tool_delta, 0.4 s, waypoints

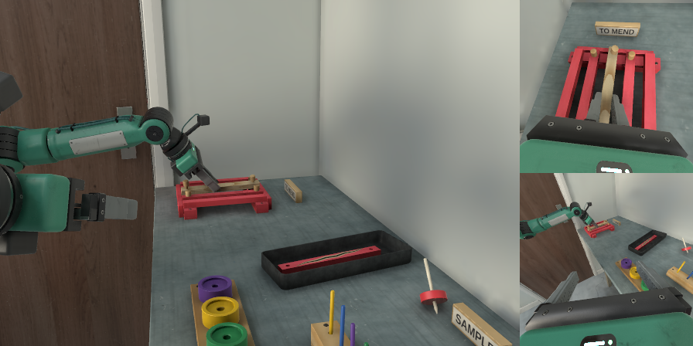R -201 165 484, 21 37 90, 98 -3 -22, 110. L -124 336 1153, 57 77 27, 20 19 -96, 19. Base. Camera 386, -1 26 97, 100 2 0

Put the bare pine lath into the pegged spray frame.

R500500500500500500500 L496501505500497500481 B499499500
